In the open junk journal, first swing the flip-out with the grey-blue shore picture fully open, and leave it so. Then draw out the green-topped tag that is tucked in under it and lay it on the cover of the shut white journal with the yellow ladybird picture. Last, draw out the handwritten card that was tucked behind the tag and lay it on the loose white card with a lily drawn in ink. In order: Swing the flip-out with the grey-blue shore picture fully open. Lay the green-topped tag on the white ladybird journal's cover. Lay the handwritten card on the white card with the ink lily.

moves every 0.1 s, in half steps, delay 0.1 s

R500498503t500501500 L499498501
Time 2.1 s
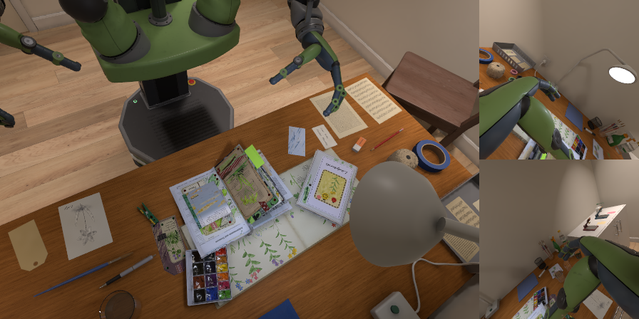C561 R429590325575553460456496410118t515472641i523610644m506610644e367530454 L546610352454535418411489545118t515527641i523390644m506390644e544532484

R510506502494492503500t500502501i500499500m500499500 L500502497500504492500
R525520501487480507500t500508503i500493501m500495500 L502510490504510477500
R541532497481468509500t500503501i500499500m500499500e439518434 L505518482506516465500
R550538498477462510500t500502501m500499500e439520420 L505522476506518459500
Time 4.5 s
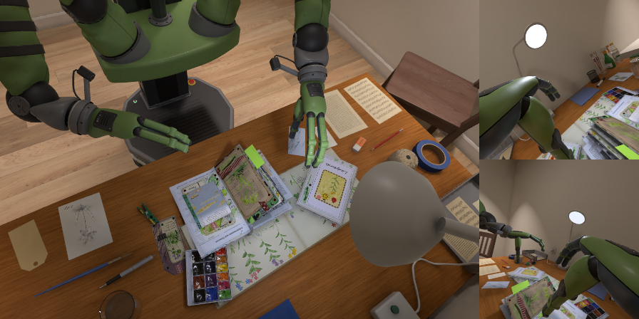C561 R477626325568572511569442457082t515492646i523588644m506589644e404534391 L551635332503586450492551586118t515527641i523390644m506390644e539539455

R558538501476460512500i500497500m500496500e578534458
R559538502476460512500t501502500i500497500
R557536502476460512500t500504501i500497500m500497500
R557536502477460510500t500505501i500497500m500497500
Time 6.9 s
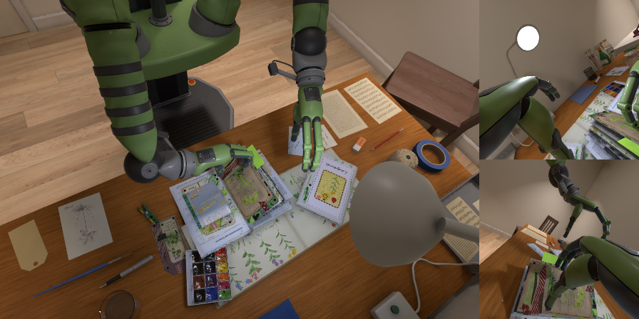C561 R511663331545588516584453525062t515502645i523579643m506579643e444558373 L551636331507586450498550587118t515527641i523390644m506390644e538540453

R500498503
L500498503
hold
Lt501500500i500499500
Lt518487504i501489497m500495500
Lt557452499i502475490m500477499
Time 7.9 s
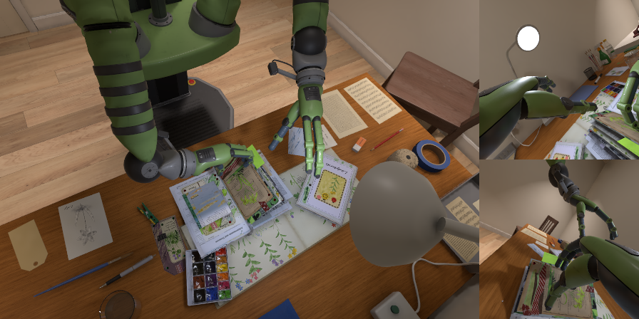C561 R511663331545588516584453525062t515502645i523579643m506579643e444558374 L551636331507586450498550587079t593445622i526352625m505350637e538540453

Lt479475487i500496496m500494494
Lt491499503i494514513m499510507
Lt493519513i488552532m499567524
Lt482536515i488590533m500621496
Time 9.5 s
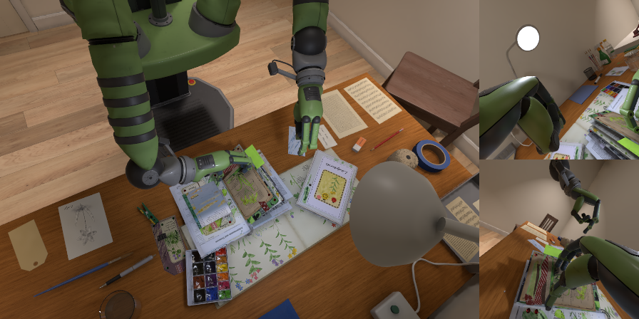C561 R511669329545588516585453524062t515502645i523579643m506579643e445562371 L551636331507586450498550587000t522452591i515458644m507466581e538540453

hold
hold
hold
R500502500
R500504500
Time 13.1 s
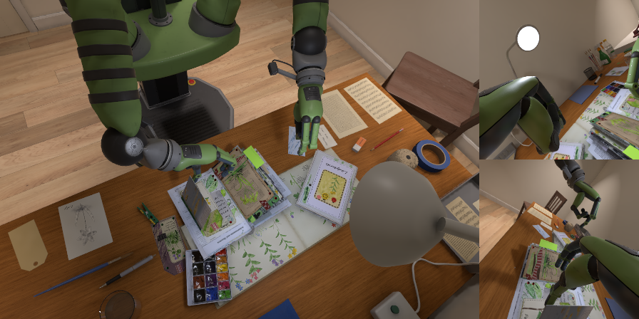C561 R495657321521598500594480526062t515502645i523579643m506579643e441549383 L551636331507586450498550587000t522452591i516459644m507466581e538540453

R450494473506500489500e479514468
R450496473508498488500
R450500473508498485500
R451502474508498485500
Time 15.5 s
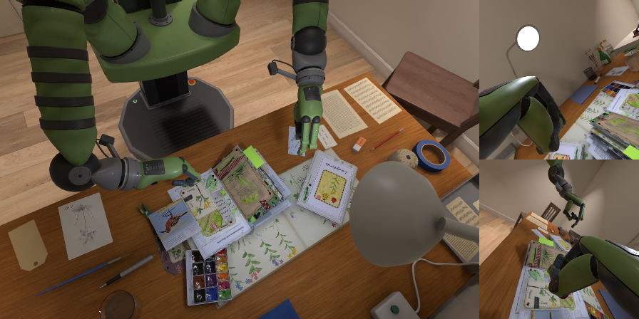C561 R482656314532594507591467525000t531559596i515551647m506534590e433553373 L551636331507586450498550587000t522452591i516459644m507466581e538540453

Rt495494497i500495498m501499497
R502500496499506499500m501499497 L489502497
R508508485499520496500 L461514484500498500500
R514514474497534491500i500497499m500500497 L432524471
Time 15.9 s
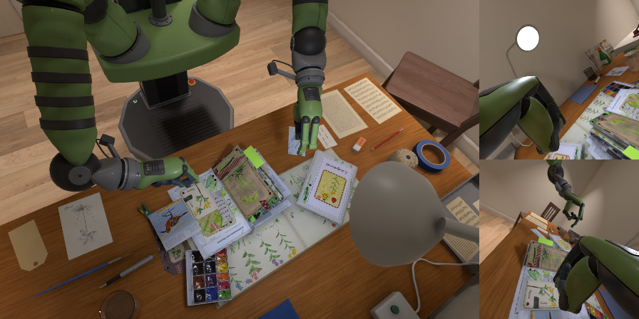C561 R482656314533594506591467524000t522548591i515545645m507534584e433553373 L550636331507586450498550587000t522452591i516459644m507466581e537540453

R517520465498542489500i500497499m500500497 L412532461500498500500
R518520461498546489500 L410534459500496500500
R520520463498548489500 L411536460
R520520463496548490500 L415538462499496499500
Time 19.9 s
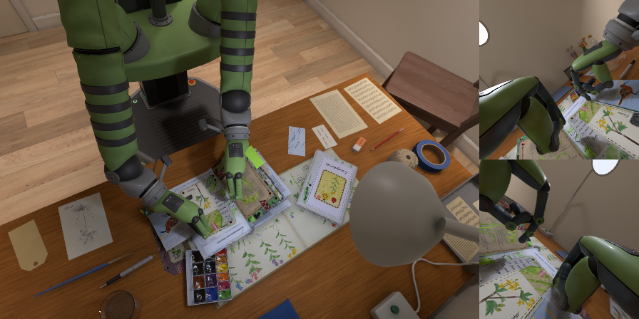C561 R495675290541586470574449456000t522548591i515541644m507534581e442562369 L513666311508586450495550586000t522452591i516459644m507466581e506558421

R512500510
R514500512
R514500512
R515500513
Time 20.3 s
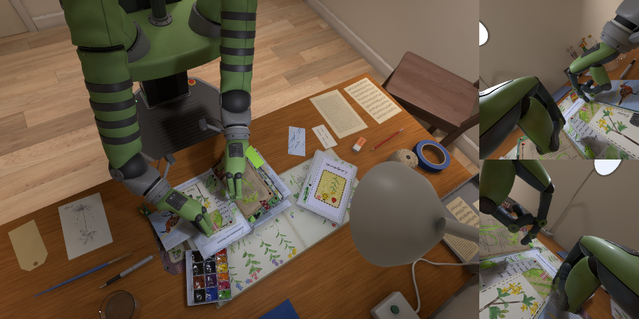C561 R497675291540586469574450455000t522548591i515541644m507534581e443562369 L513666311508586450495550586000t522452591i516459644m507466581e506558421

R515500513
R515500513
R515500513
hold
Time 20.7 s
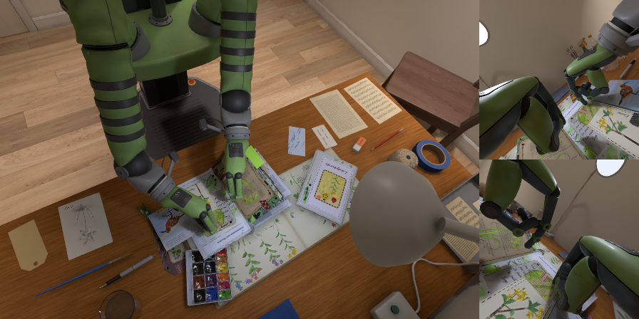C561 R499675292540586469574449455000t522548591i515541644m507534581e444562370 L513666311508586450495550586000t522452591i516459644m507466581e506558421

hold
hold
hold
R492496500 L493510496
R480494496 L486520488
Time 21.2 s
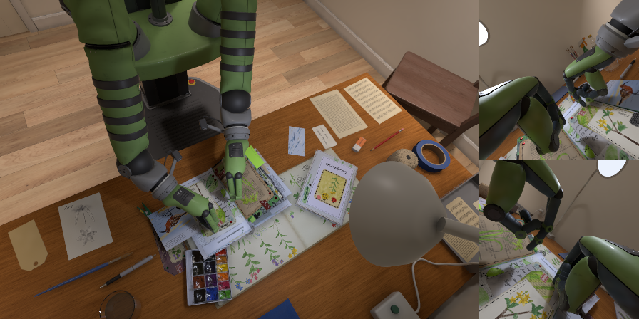C561 R500675293540586469574449455000t522548591i515541644m507534581e444561371 L513666311508586450495550586000t522452591i516459644m507466581e506558421

R469494499 L481530482
R466494504 L481532482
R470498512 L486528488
R475500518 L493526493
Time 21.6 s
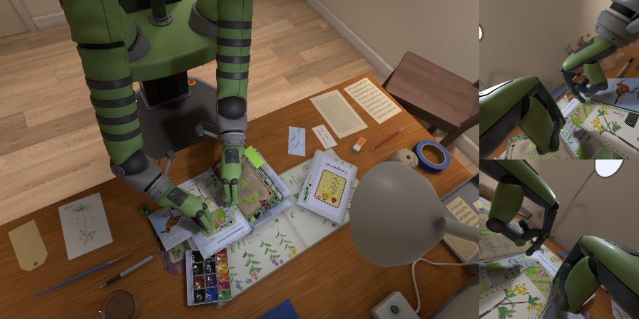C561 R496674293540586469574450455000t522548591i515541644m507534581e442561370 L510671308508586450495550586000t522452591i516459644m507466581e504561418

R482504516 L497514497
R491504514 L500508500
R497504508
hold
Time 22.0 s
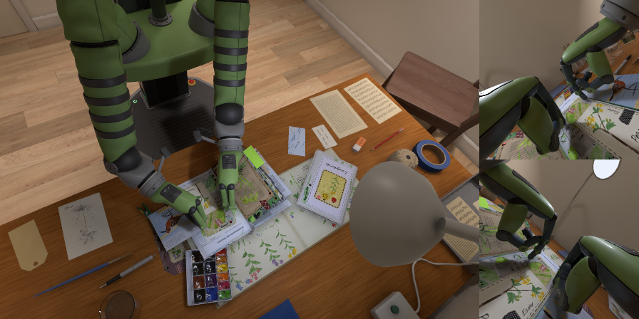C561 R492675295540586469574449455000t522548591i515541644m507534581e441560370 L509674307508586450495550586000t522452591i516459644m507466581e503564416

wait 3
L500500503
L501502501
L500504500
L500506500
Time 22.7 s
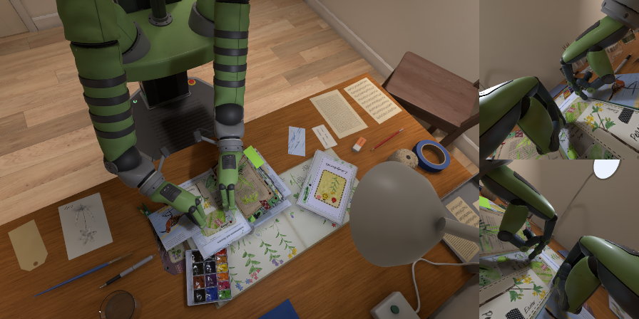C561 R492675295540586469574449455000t522548591i515541644m507534581e441560370 L509675307508586450495550586000t522452591i516459644m507466581e504565416

Ri500500499 L500506500
L501506501
L500498503
Ri500501501 Li499499500
Ri500500501
hold
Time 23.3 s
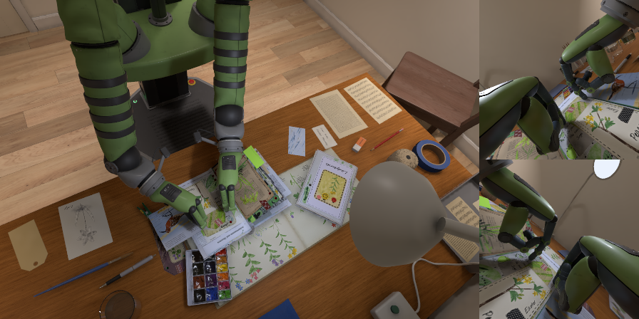C561 R492675295540586469574450455000t522548591i515541643m507534581e441560370 L509675307508586450495550586000t522452591i515458644m507466581e504565416

Ri500501501
hold
R501498501
R504498504 L499498499
R505498506i499501500 L496498496
R508498509 L493498496
L495498494
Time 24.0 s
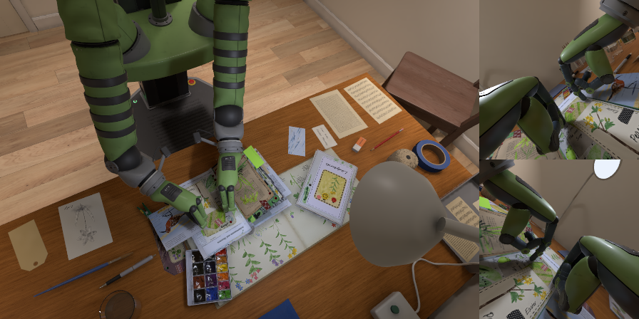C561 R493675296540586469574450455000t522548591i515542644m507534581e441560370 L509675306508586450495550586000t522452591i515458644m507466581e503565415

R506498503 L500498492
R506498500 L505496487
R507498499 L508496485
R507498499 L508496485
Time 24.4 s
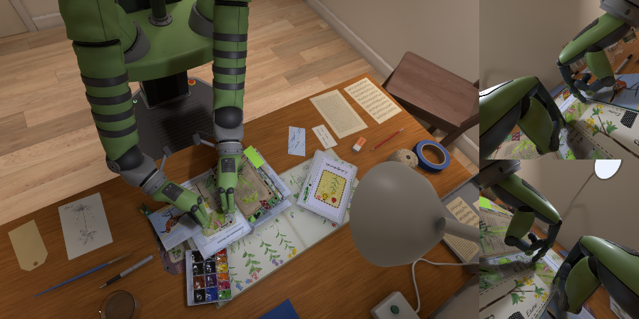C561 R493675296540586469574450455000t522548591i515541644m507534581e441560371 L509675305508586450495550586000t522452591i515460643m507466581e503566415

R507498499 L508496485
R507498499 L506496486i499498501
R507498496 L506496486
L505496485499500501500i499497502
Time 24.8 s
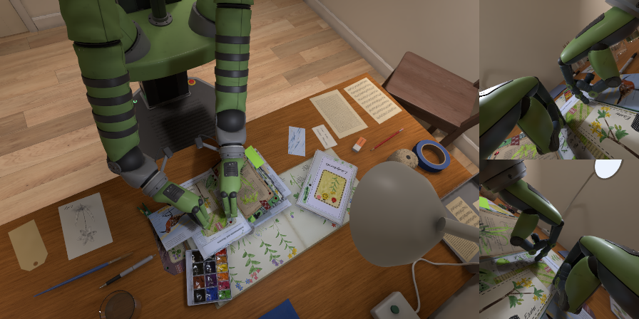C561 R494675295540586469574450455000t522548591i515540643m507534581e441560370 L511675302508586451495550586000t522452591i515460643m507466581e504567414

R506498497i499502501 L506496483
R507498499i499503501 L505496485
R509498497 L505496485
L505496485
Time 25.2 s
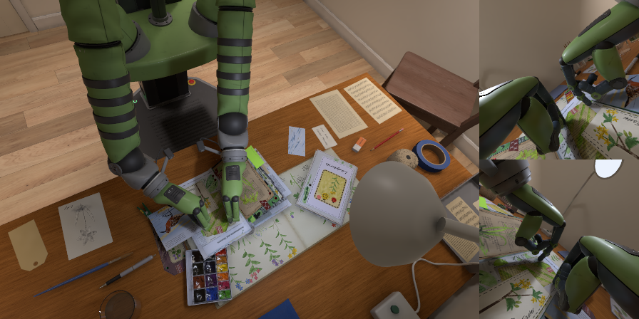C561 R495675294540586469574450455000t522548591i515540643m507534581e441560370 L512674299508586450495550586000t522452591i515458645m507466581e505568413

R506498497 L505498485
R506496497i499504502 L503498483i500499500
R507496496i499504502 L502498485
R504498496i499504502 L503496489
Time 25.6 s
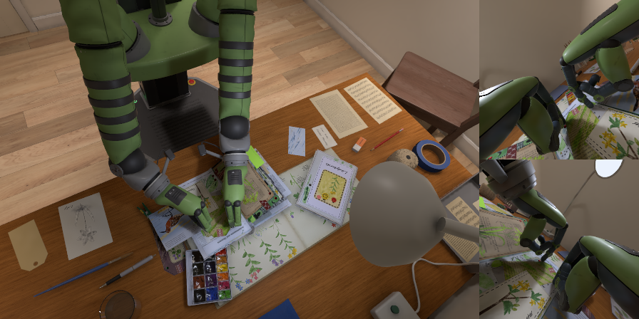C561 R496675294540586469574450455000t522548591i515540643m507534581e442561370 L513674296508586450495550586000t522452591i515457645m507466581e506570412

R501498499 L509496495i500500499
R499498501i499505502
L507498502
hold
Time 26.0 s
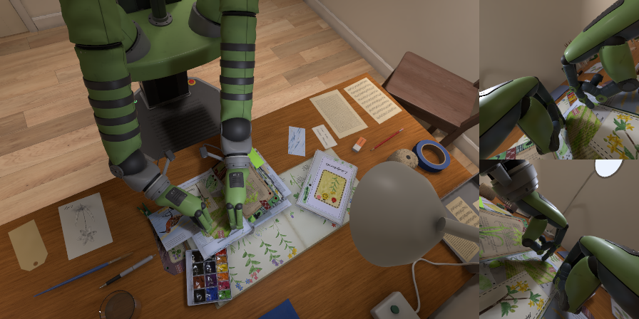C561 R496675293540586469574450455000t522548591i515543644m507534581e442561370 L514674295508586450495550586000t522452591i515458643m507466581e507571412

Li500500501
Ri500498499
hold
Ri500497499 L501496504500498500500
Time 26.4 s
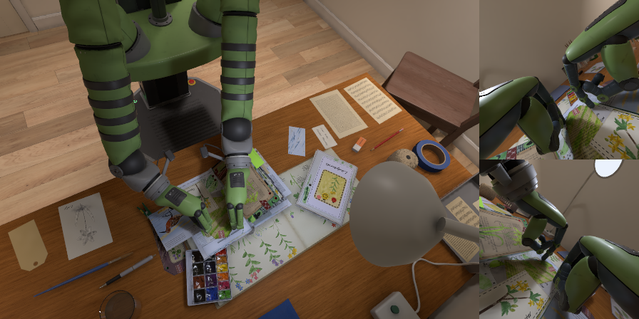C561 R496675293540586469574450455000t522548591i515543644m507534581e442561370 L514674295508586450495550586000t522452591i515458644m507466581e507571412

R500498500500498500500 L501492507500492500500
R500498497500496500500i500499500 L499486514499486501500
R502498496499494501500 L493484531499486501500
R503498494499492501500 L487484545
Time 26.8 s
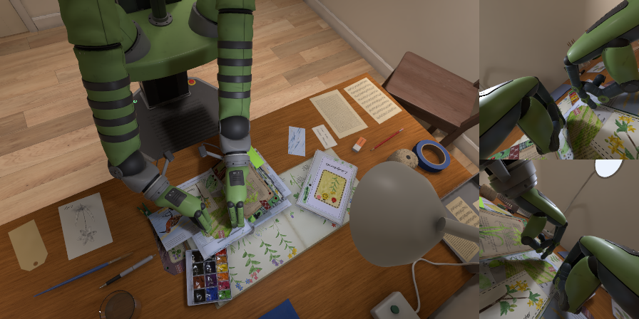C561 R496675293541586470575450456000t522548591i515541644m507534581e441561369 L514673296510586450491551586000t522452591i515458644m507466581e505570412

R504498496 L475492559
R506498495500496500500 L468500563
R506498497 L459506565
R507498499500498500500 L458508566
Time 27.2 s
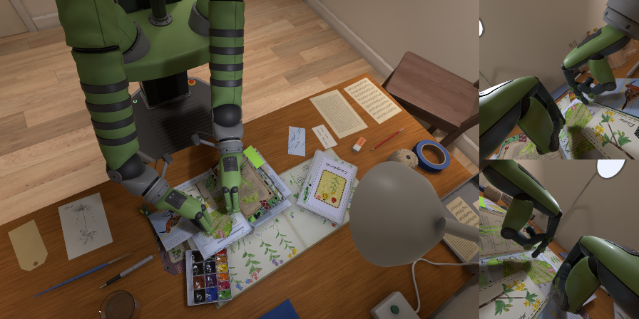C561 R496675292541586471576450459000t522548591i515541644m507534581e441562368 L510672305511586450488551585000t522452591i515458644m507466581e500565416

R508498500i500501500 L458508566
R508498500 L461510564
R508498500 L470512550
R508498500 L479514533
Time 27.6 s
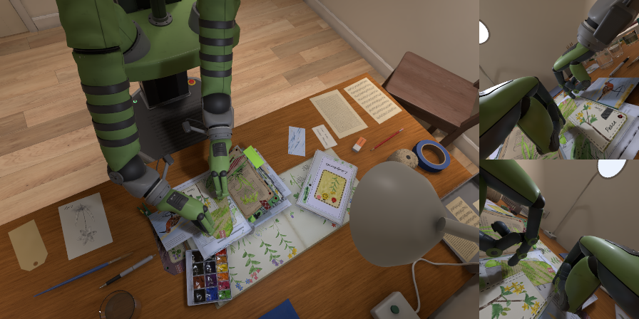C561 R497675291541586471577450460000t522548591i515541643m507534581e441562368 L503674316511586450488551585000t522452591i515458644m507466581e496561419

R507498502
L497506508
Ri500501501
hold
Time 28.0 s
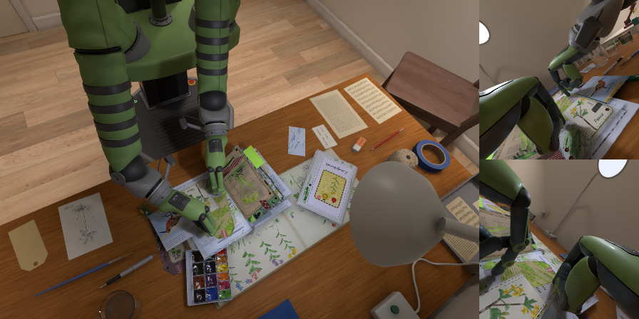C561 R498675291542586471577450460000t522548591i515541643m507534581e441562368 L501675319511586450488551585000t522452591i515458644m507466581e494560420

Ri500501501
Ri499501500
hold
L501500501
L501504499
L501506499
L501506499
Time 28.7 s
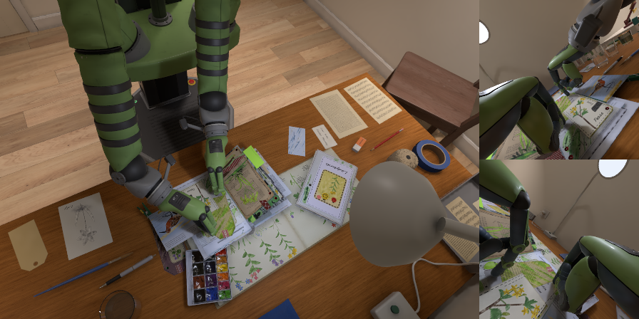C561 R498675291542586471577450460000t522548591i515542644m507534581e441562368 L502676319511586450488551585000t522452591i515458644m507466581e494561419

L501504499
L500498503
hold
hold
Li500501499
Ri500499500
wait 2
L501500501
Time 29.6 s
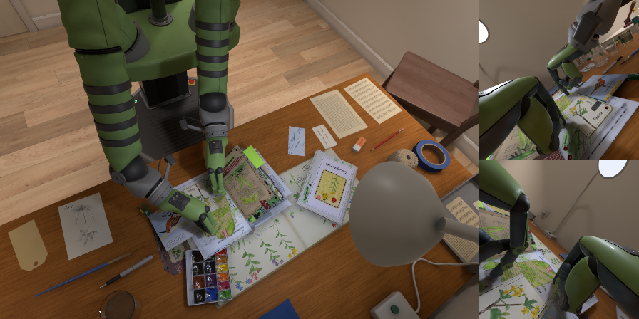C561 R498675291542586471576450460000t522548591i515542644m507534581e441562368 L502676319511586450488551585000t522452591i515459643m507466581e494561419

L501502501
L501504499i500499501
L500498503
L500498503
hold
Ri500500499
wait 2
L501498499i499499500
R501496501 L503498497501500499500
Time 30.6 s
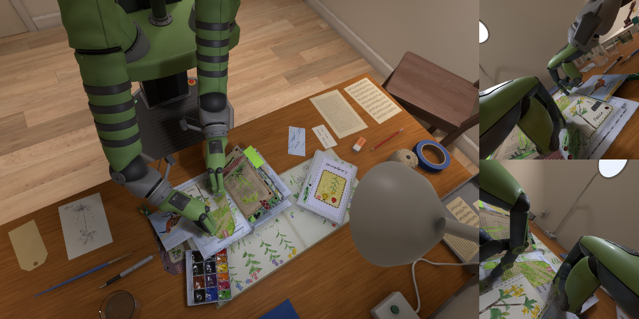C561 R498675291542586471577450460000t522548591i515541643m507534581e441562368 L502676319511586450488551585000t522452591i515459644m507466581e494561419

Ri500499500 L506498495
L506498495
Ri500500501 L507498490
L509498489
